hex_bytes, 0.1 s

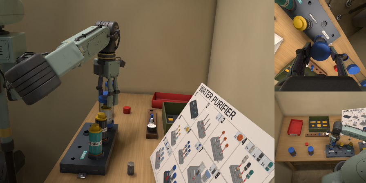R -103 303 893, 0 100 1, -73 -1 68, 56. Base. Camera 459, 1 29 96, 100 -4 0

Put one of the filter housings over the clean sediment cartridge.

7FF8008168008008009C4800800800
